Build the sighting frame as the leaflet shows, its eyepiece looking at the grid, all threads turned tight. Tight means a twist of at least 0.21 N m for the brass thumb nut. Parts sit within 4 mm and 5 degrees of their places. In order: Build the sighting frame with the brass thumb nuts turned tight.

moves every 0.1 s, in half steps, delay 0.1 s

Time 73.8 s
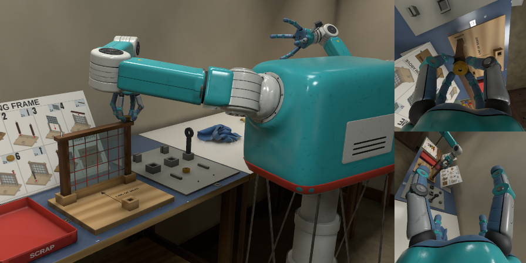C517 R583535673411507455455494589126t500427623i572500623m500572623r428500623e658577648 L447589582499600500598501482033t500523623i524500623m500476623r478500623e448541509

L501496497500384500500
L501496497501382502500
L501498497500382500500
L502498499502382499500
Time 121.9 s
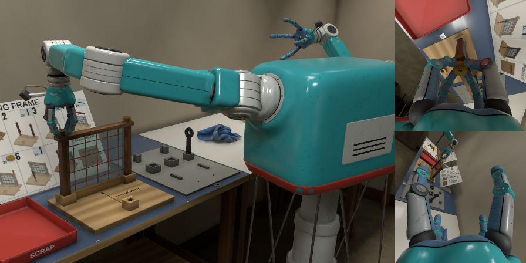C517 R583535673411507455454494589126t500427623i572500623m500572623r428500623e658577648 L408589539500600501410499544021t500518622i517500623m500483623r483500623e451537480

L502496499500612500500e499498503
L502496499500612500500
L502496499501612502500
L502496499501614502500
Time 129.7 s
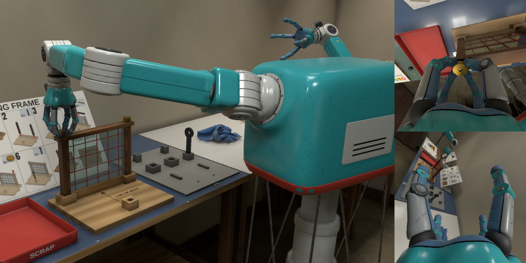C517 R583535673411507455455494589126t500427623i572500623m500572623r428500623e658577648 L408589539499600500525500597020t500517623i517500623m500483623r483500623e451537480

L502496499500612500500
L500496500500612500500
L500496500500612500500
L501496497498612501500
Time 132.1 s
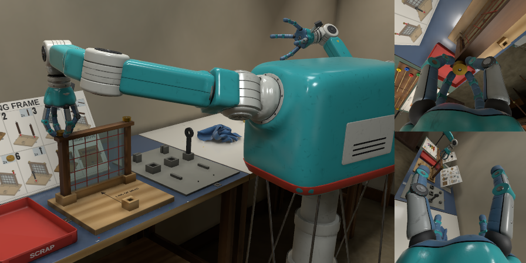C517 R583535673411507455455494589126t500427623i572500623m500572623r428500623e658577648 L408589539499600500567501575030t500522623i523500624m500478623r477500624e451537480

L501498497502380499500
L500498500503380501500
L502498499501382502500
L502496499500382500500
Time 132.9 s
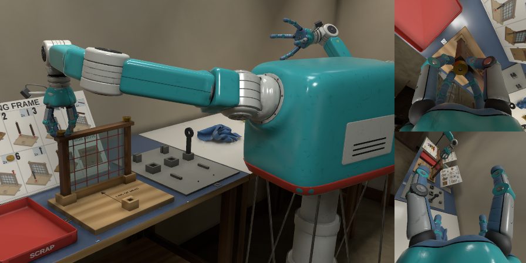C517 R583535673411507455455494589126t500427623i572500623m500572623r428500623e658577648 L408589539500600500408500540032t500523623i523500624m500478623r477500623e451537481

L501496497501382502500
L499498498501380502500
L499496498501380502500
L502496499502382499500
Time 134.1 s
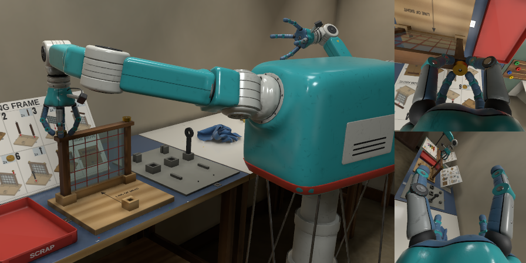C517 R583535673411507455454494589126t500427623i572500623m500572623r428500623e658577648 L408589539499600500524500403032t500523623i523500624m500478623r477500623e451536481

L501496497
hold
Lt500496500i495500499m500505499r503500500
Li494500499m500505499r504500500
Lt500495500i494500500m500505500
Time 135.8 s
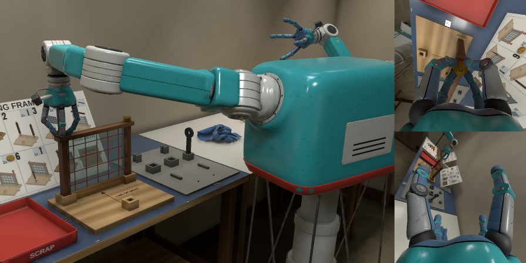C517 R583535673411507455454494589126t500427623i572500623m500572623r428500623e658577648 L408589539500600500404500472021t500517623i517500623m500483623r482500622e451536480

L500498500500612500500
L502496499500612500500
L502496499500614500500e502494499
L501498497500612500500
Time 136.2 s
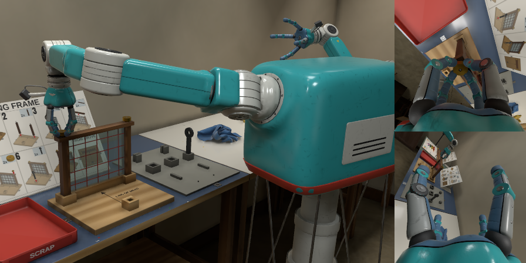C517 R583535673411507455455494589126t500427623i572500623m500572623r428500623e658577648 L408589539499600500415500553021t500517623i517500623m500483623r482500622e451537480

L501496497500612500500
L501496497500612500500
L500498500500612500500
L502498499500612500500
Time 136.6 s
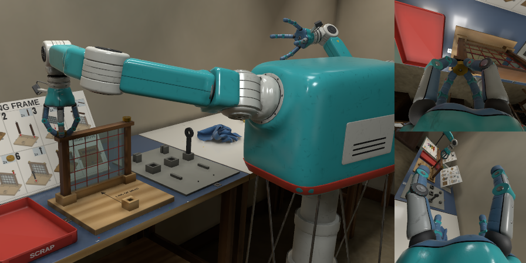C517 R583535673411507455454494589126t500427623i572500623m500572623r428500623e658577648 L408589539499600500483500599021t500517623i517500623m500483623r482500622e451537480

L502496499500612500500
L501496497500612500500
L501498497500612500500
L501496497500614500500
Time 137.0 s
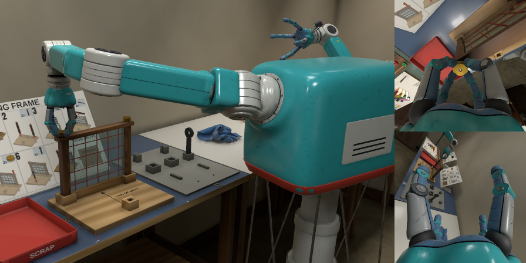C517 R583535673411507455454494589126t500427623i572500623m500572623r428500623e658577648 L408589539499600500562500578021t500517623i517500623m500483622r482500622e451537480

L502496499498612501500
L502498499498612501500e499498503
L502496499500612500500
L501496497499612498500
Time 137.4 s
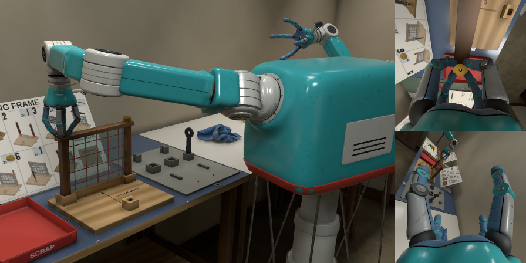C517 R583535673411507455454494589126t500427623i572500623m500572623r428500623e658577648 L408589539499600500600501506021t500517623i517500623m500483623r482500622e451538480

L499498498499612498500
L499498498500606500500
L502496499500566500500
hold
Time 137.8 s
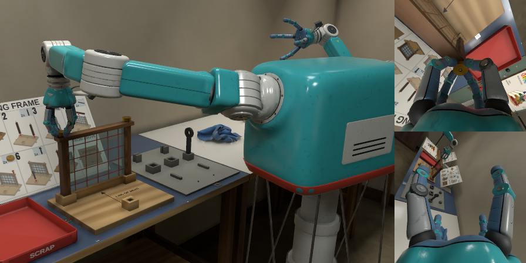C517 R583535673411507455454494589126t500427623i572500623m500572623r428500623e658577648 L408590539500600500576501434021t500517623i517500623m500483622r482500622e451538480

L502496499500504500500
hold
hold
L501496497500494500500t500493496i489500495m501510495r510500495
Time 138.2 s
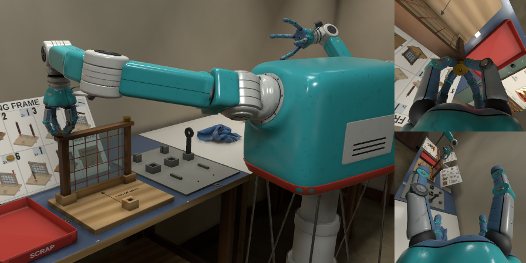C517 R583535673411507455454494589126t500427623i572500623m500572623r428500623e658577648 L408590539500600500572500431021t500517623i517500623m500483622r482500622e451538480

L501496497500488500500t500498499i496500499m500504499r504500499
L501496497501472502500t500501500i501500500m500499500r499500500
L501498497501452502500t500502500i502500500m500498500r498500500
L501498497500422500500t500503500i503500500m500497500r497500500
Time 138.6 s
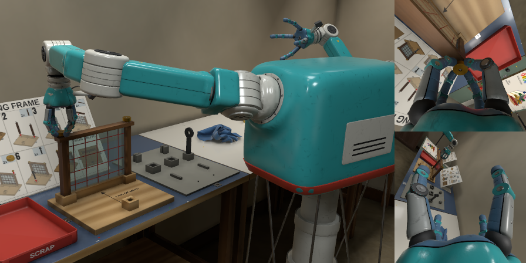C517 R583535673411507455454494589126t500427623i572500623m500572623r428500623e658577648 L408589539499600500582501443024t500519623i518500623m500481623r481500623e451538480

L500498500500394500500
L500498500500384500500r498500500e503490501
L501496497502382499500t500501500i502500500r499500500
L501494497503380501500t500501500m500499500
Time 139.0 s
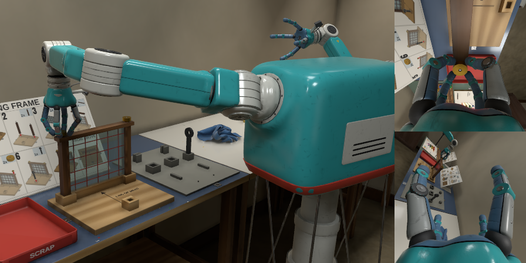C517 R583535673411507455455494589126t500427623i572500623m500572623r428500623e658577648 L408590539499600500599501517029t500521623i521500623m500479623r478500623e451538480

L502498499501382502500r499500500
L500498500500382500500t500501500m500499500
L500498500502382499500m500499500
L502496499503382501500
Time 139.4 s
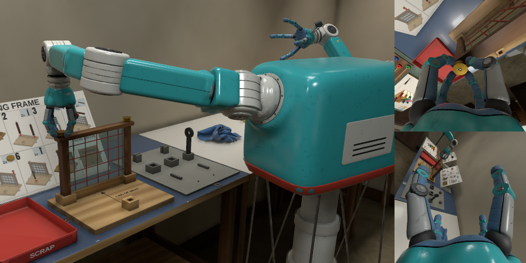C517 R583535673411507455455494589126t500427623i572500623m500572623r428500623e658577648 L408589539499600500549500587031t500522623i522500624m500478623r478500623e451537480

L501496497500382500500
L501498497500380500500
L502498499500380500500
L502498499500382500500
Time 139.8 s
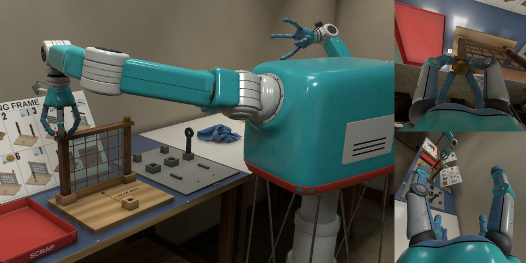C517 R583535673411507455455494589126t500427623i572500623m500572623r428500623e658577648 L408589539499600500463500593031t500523623i522500624m500478623r477500623e451537480

L502496499503382501500
L502498499501380502500
L499498498500382500500
L500498500502382499500e501492502
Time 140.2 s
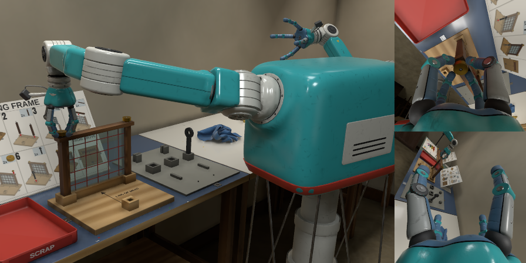C517 R583535673411507455454494589126t500427623i572500623m500572623r428500623e658577648 L408589539499600500405499530031t500523623i522500624m500478623r477500623e451537480

L502496499502382499500
L501496497500382500500
L501498497500380500500
L500498500500380500500
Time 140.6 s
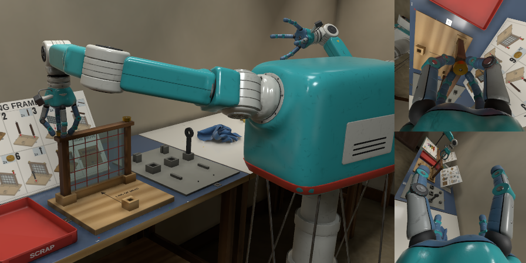C517 R584535673411507455455494589126t500427623i572500623m500572623r428500623e658577648 L408589539499600500416500445031t500523623i522500624m500478623r477500623e451536480

L502496499500380500500
L501496497501382502500
L501498497501388502500
L501498497502414499500
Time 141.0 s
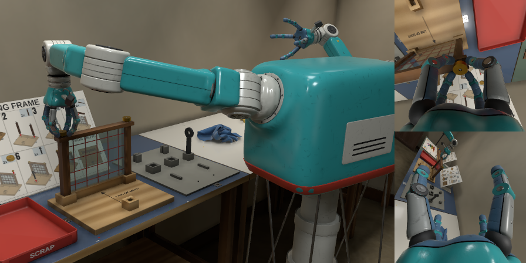C517 R583535673411507455454494589126t500427623i572500623m500572623r428500623e658577648 L408589539499600500489500401031t500523623i522500624m500478623r477500623e451536480

L502498499502446499500
L500496500500474500500
hold
hold
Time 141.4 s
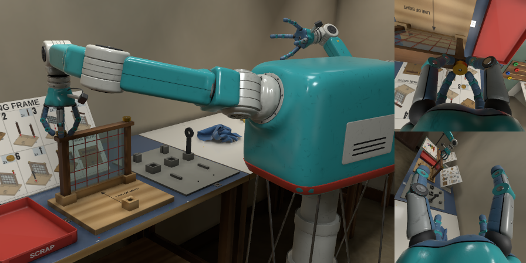C517 R583535673411507455454494589126t500427623i572500623m500572623r428500623e658577648 L408589539499600500525500403031t500523623i522500624m500478623r477500623e451536480

L501498497500500500500
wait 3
Lt500496500i494500499m500505500r505500500
hold
L502498499500502500500t500496500i494500500m500505500
L502498499502508499500t500496500i500500501m500501500r505500500
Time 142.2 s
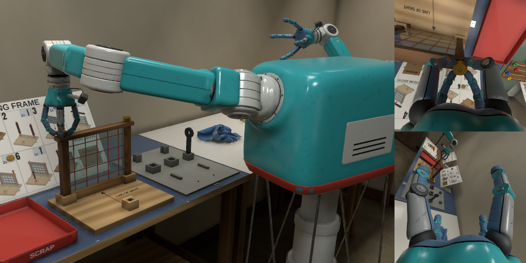C517 R583535673411507455454494589126t500427623i572500623m500572623r428500623e658577648 L408589539499600500524500403025t500519623i519500623m500481623r481500623e451536480

L501500497502530499500t500497500i501500500r501500500
L499500498500556500500t500496498i491500496m500509496r508500496
L500498500500586500500t500493496i484500492m500516493r513500493
L502498499500606500500t500492495i484500492m500516492r513500493
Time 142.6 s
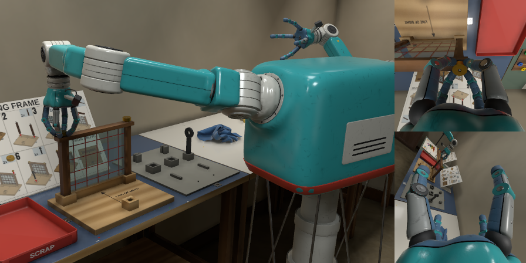C517 R583535673411507455455494589126t500427623i572500623m500572623r428500623e658577648 L408590539500600501494501400022t500517623i518500623m500482623r483500623e451536480

L502496499498616501500t500492496m500515493e501496502
L502496499498618501500r512500494
L502496499500618500500
L501496497500618500500
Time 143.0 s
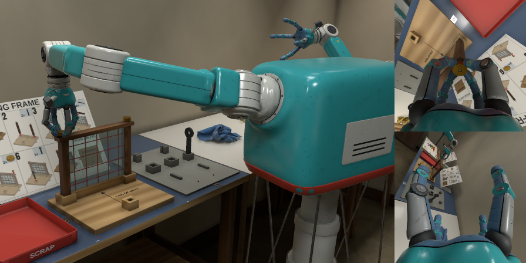C517 R583535673411507455454494589126t500427623i572500623m500572623r428500623e658577648 L408590539500600500420500440021t500517622i517500623m500482623r483500622e451536481

L501496497500618500500
L502496499500620500500
L502496499500618500500
L502496499501614502500
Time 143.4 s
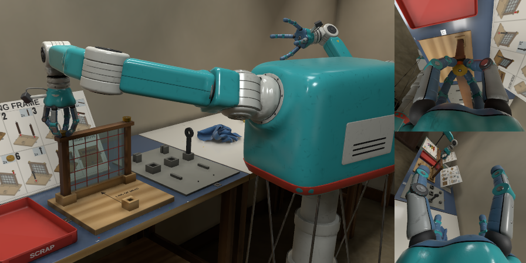C517 R583535673411507455455494589126t500427623i572500623m500572623r428500623e658577648 L408590539500600500403500523021t500517622i517500623m500482623r483500622e451537480

L501496497501598502500
L501496497500578500500
L499496498500568500500
L500496500500566500500
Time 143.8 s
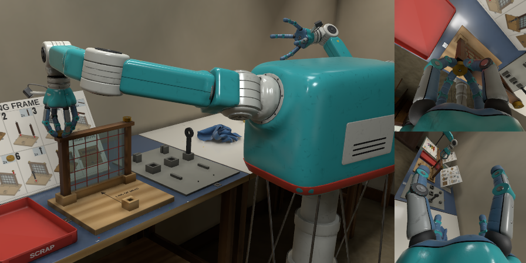C517 R583535673411507455455494589126t500427623i572500623m500572623r428500623e658577648 L408590539499600500439499579021t500517622i517500623m500482623r483500622e451537480

L502496499500568500500e501492502
L502496499500568500500
L502496499500566500500
L501498497500564500500
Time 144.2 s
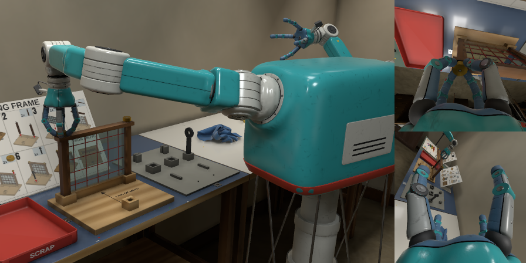C517 R583535673411507455455494589126t500427623i572500623m500572623r428500623e658577648 L408590539499600500485500599021t500517622i517500623m500482623r483500622e451536480

L501496497500556500500
L501496497500548500500i484499492m501515493r513499494
L502496499500544500500t500491496i483499492m501516492r514499493
L502496499500542500500t500490495i481499490m501518491r516499492
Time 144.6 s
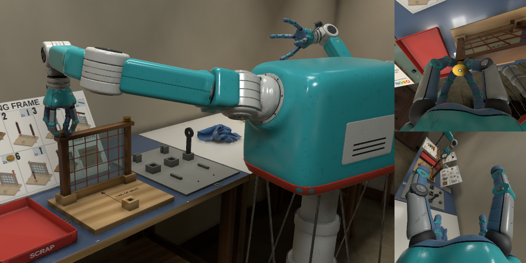C517 R583535673411507455454494589126t500427623i572500623m500572623r428500623e658577648 L408590539500600500525500597021t500517622i517500623m500482623r483500622e451537480

L501496497500542500500t500489494i480499489m501520490r518499491
L501496497500542500500i480499489m501520490r518499491
L501496497500542500500i480499489m501519490r517499491
L502496499500542500500i480499489m501519490r517499491
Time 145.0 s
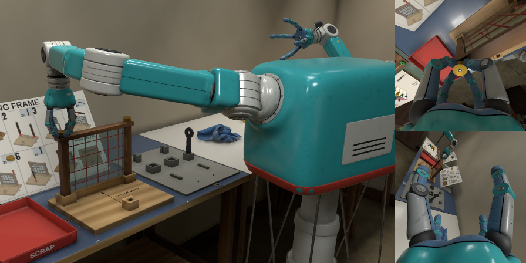C517 R583535673411507455454494589126t500427623i572500623m500572623r428500623e658577648 L408590539499600500554500584020t500517622i517500623m500483623r483500622e451537480

L502496499500544500500i480499489m501519490r517499491
L501496497502542499500i480499489m502519490r517499491
L501496497502532499500i480499489m502519490r517499491
L502496499500520500500i480499489m502519490r517499491
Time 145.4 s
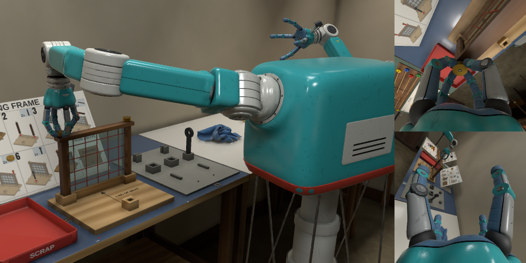C517 R583535673411507455454494589126t500427623i572500623m500572623r428500623e658577648 L408590539500600501578500563020t500517622i517500623m500483623r483500622e451538480

L502496499500516500500i480499489m502519490r517499491
L502496499500516500500i480499489m502519490r517499491
L502496499500498500500i480499489m502519490r517499491
Li480499489m502519490r517499491
